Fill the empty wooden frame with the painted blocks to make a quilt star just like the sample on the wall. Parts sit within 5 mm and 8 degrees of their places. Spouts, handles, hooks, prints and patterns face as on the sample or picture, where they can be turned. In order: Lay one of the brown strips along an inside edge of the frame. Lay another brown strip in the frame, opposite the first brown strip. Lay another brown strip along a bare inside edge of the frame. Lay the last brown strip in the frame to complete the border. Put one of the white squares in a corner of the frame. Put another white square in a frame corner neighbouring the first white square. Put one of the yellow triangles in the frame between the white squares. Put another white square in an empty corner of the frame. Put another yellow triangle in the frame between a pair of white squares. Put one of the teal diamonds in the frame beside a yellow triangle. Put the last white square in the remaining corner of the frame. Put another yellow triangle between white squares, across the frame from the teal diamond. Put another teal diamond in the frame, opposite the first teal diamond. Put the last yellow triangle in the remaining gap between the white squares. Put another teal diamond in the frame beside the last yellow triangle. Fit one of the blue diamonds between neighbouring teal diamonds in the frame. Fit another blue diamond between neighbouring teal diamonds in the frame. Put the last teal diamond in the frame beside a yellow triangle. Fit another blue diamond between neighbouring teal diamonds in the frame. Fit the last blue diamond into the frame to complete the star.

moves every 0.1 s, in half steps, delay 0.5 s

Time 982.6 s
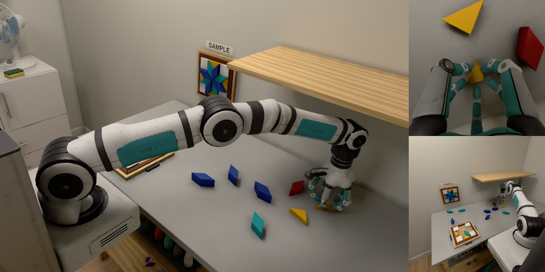C531 R606669438500600500565500576047t500469647i530490646m519526646r482525646l471490647e511584411

Rt500505500i496501500m497496500r503497500l505502500
Rt500505500
Rt500505500m497496500r502497500l505502500
Rt500505500i496501500m497496500r502496500l505502500
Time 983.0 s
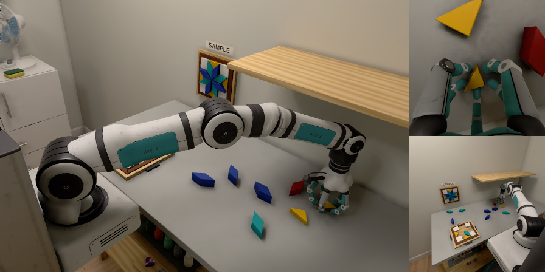C531 R606671438500600500565500576047t500469647i530490646m519526646r482525646l471490647e511584411

Rt500505500m497496500r502496500l505502500
Rt500505500i496501500m499500500r499500500l500500499
Rt500501500i496501500m500501499r499501500
Ri496502500
